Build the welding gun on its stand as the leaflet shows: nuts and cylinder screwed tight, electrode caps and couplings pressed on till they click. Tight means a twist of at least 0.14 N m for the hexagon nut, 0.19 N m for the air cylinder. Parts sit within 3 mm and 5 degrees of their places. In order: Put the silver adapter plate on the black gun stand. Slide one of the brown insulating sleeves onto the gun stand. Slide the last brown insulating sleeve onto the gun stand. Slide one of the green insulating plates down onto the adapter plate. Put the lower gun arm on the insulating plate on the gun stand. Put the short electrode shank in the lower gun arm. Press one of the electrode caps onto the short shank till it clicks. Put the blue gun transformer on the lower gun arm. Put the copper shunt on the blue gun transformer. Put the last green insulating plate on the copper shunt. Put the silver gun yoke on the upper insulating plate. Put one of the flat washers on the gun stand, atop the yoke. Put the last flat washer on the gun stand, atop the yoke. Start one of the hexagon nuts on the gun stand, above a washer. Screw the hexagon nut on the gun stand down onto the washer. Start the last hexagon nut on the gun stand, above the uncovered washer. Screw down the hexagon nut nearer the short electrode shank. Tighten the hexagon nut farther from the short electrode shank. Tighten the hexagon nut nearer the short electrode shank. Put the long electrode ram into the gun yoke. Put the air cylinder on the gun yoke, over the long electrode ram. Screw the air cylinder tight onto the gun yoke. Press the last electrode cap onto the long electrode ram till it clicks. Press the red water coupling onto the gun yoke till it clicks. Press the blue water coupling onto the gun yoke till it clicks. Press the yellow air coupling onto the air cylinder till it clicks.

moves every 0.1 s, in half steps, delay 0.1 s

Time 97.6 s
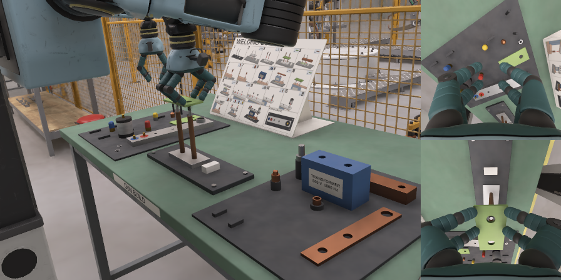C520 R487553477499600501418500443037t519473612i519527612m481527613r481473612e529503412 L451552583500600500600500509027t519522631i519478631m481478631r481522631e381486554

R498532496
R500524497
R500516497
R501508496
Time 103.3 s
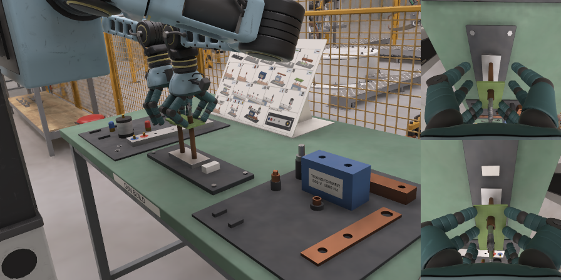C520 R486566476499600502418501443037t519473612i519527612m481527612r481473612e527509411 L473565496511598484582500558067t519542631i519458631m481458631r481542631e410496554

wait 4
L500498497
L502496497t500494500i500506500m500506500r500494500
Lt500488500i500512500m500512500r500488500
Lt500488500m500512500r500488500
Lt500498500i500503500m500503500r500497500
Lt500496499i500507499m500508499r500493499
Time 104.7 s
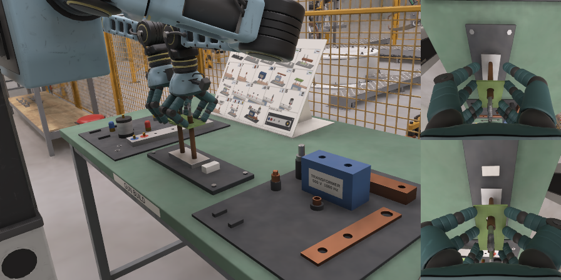C520 R487566476499600502418501443037t519473612i519527612m481527612r481473612e527509410 L473564496511598484582500558032t519525630i519477629m481468631r481531631e410496554

Rt500503499m500496499 Lt500505502i500491502m500505500r500496500
hold
Li500490503m500506500r500495500
Lm500508499r500494500
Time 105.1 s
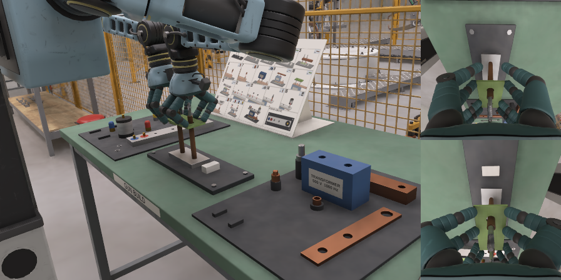C520 R487566476499600502418501443037t519473612i519527612m481527613r481473612e527509410 L473564496511598484582500558033t519526631i519477630m481467631r481532631e410496554

Lm500509500r500493500
Lm500510499r500492500
Lm500511499r500492499
Lr500491499
Rt500501499i500497499m500498499r500503498 Lm500512498
Rt500501500i500501500m500501500r500501500 Lm500513498r500490498
Rt500497502i500502502m500504503r500498502 Lr500489498
Rt500494505i500506505m500507506r500494505 Lm500514497
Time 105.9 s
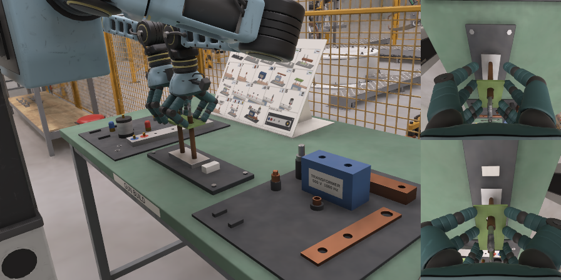C520 R487566476499600502418501443037t519473612i519527612m481527613r481473612e527509411 L473564496511598484582500558040t519528631i519472631m481468632r481532632e410496554

Rt500490509i500511510m500510509r500488510 Lm500514497r500488497
Rt500491508i500510508m500509507 Lm500515497r500487497
Rt500494505 Lm500515497r500486497
Rr500497502 Lm500516496r500485497
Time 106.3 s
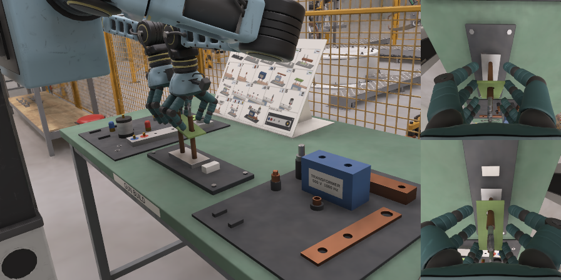C520 R487566476499600502418501443056t519464620i519536620m481536620r481464620e527509410 L473564496511598484582500558040t519528631i519472631m481469632r481532632e410496554

Rt500499500 Lr500484496
Lm500517496
R498492499 L498504499r500483496
R498478499 L497512500m500518496r500482496
R498450499 L496526499m500518495
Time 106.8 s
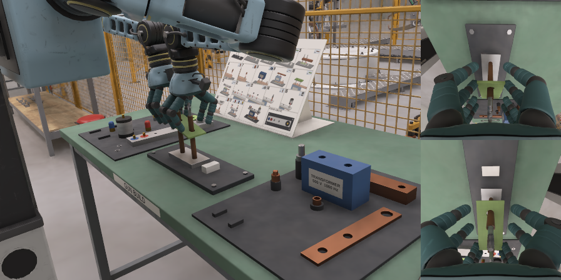C520 R487565476499600502418501443061t519461622i519539622m481539622r481462622e527509411 L473565496511598484582500558040t519528631i519472631m481469632r481532631e410496554

R498420499 L497542498m500519495r500481495
R498410496 L498556499r500480495
R500416497 L498562499m500520495
R498440496 L498564499r500479495e507522493
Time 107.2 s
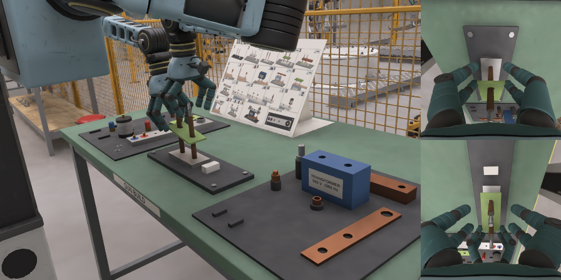C520 R487554476500600503418501443061t519461622i519539622m481539622r481462622e529504411 L473571496511598484582500558040t519528631i519472631m481469631r481532631e411499553

R498466499 L498562499m500521494r500478494e510520493
L497556498
L498544499r500477494
L498532499m500522494
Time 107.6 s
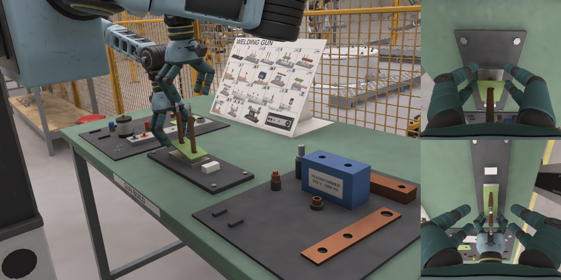C520 R487547476499600502418501443061t519461622i519539622m481539622r481462622e529501412 L473582496511598484582500557040t519528631i519472631m481469631r481532631e412503552

L498522499r500476493
Lm500523493r500475493
L500506497
Lm500524493r500474493
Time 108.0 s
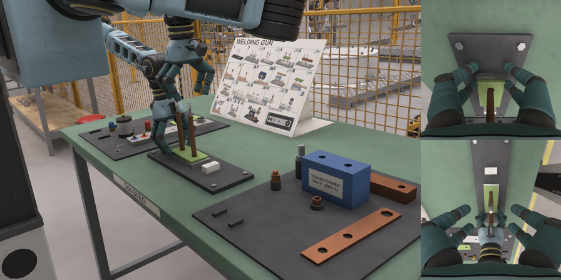C520 R487547476499600502418501443061t519461622i519539622m481539622r481462622e529501412 L473586496511598484582500558040t519528631i519472631m481469631r481531631e412505551

hold
Lm500525493r500473492
hold
Lt500507500i500492500m500520494r500478494
Lt500517500i500483500m500511497r500487497
Lt500519499i500480499m500509497r500489497
Lt500516499i500482499m500508498r500491498
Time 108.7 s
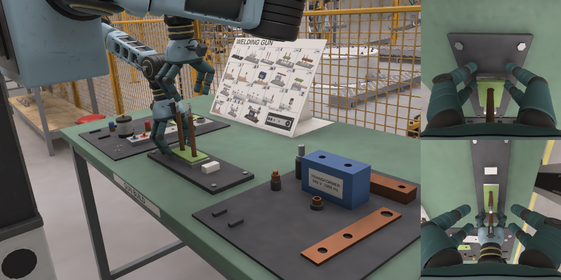C520 R486547476499600502418501443061t519461622i519539622m481539622r481462622e529501412 L473586496511598484582500558050t519534631i519467631m481468631r481531631e413505551

Lt500504499i500488498m500506498r500493498
Lt500497500i500499499m500505499r500495498
L497498498t500494501i500505501m500503500r500497499
L497486498i500507501m500501500r500499499
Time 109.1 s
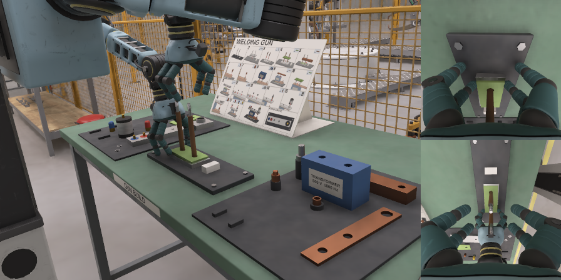C520 R487547476499600502418501443061t519461622i519539622m481539622r481462622e529501412 L473587496511598484582500558079t518546630i519451630m481467630r481532630e412505551

L498474499m500499500r500500501
L500474497m500498501r500502501
Lm500497501r500504501
Lm500495501r500505501
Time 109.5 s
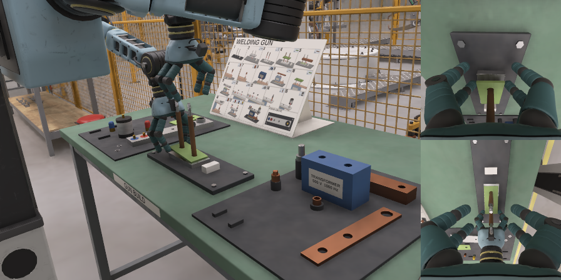C520 R487547476499600502418501443061t519461622i519539622m481539622r481462622e529501412 L473584496511598484582500558069t518542631i519457631m481466630r481533631e412504552

Lm500494500r500507500
Lm500494500r500506500
Lr500505500
Rt500498501i500502501m500502501r500498501
